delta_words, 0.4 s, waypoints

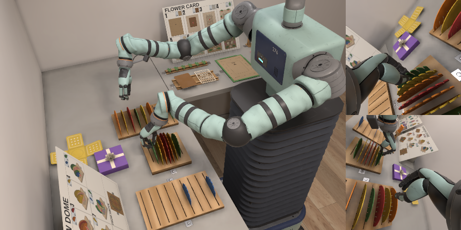R -214 800 1033, 0 100 1, -23 1 -97, 16, tips 12 25 105, 17 54 105, 4 54 105. L -115 897 850, 13 99 4, 90 -14 40, 0, tips 12 -33 104, 17 -43 106, 3 -45 105. Base. Camera 972, -2 66 75, 100 4 0

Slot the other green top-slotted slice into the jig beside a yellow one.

R right 0 open 1t500500500i500500500m500499500 L right 3 down 6 near 1 tipaway 5 tipright 7 open 1t501492497i500504498m501503498 B500500500
